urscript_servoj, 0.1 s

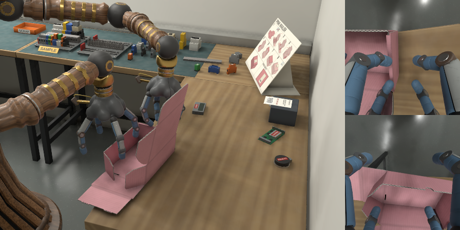R joints 33 76 -85 106 74 -97 24, 653 -63 953, 6 0 -100, 67 74 4, 169, tips 0 -94 179, 94 0 179, 0 95 179, -96 0 179. L joints 35 83 -90 84 89 -83 -5, 773 138 945, -1 -16 -99, -61 78 -12, 67, tips 0 43 179, 42 -1 178, -1 -44 179, -44 1 179. Torso joints 314. Base. Camera 1182 -1114 1707, -25 84 -49, 96 30 2
servoj([0.5696, 1.3203, -1.4852, 1.8570, 1.2918, -1.7005, 0.4127]) # right
rq_move(34) # right
set_thumb([0.000, -0.094, 0.179]) # right
set_index([0.094, 0.000, 0.179]) # right
set_middle([0.000, 0.095, 0.179]) # right
set_ring([-0.096, 0.000, 0.179]) # right
servoj([0.6185, 1.4442, -1.5652, 1.4599, 1.5607, -1.4448, -0.0840]) # left
rq_move(167) # left
set_thumb([0.000, 0.043, 0.179]) # left
set_index([0.042, -0.001, 0.178]) # left
set_middle([-0.001, -0.044, 0.179]) # left
set_ring([-0.044, 0.001, 0.179]) # left
set_torso([0.314])
set_base([0.000, 0.000, 0.0000])

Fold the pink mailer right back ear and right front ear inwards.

servoj([0.5947, 1.3226, -1.4717, 1.8413, 1.2956, -1.7100, 0.4216]) # right
rq_move(42) # right
set_thumb([0.000, -0.092, 0.179]) # right
set_index([0.089, 0.000, 0.179]) # right
set_middle([0.000, 0.090, 0.179]) # right
set_ring([-0.090, 0.000, 0.179]) # right
servoj([0.6097, 1.4414, -1.5861, 1.4591, 1.5420, -1.4461, -0.0803]) # left
rq_move(170) # left
set_index([0.049, 0.007, 0.182]) # left
set_middle([0.002, -0.042, 0.180]) # left
set_torso([0.313])
set_base([0.000, 0.000, 0.0004])
